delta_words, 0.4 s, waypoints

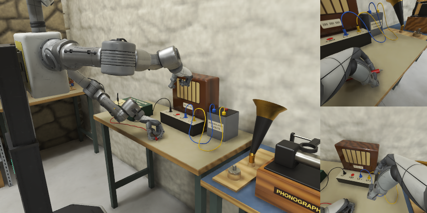R 73 309 1239, -24 86 44, 87 -1 49, 20, tips 16 25 122, 17 76 123, 7 47 80, -11 44 71. L -49 608 1280, 15 87 -48, -96 0 -29, 0, tips 18 -40 120, 20 -62 120, 7 -47 73, -11 -43 65. Base. Camera 610, -1 31 95, 100 5 0

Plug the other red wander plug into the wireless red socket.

R right 1 open 1t500500500i500500500m500500500r500500500 L left 2 up 14 away 2t502479492i503520490m500500495r500499496 B500500500
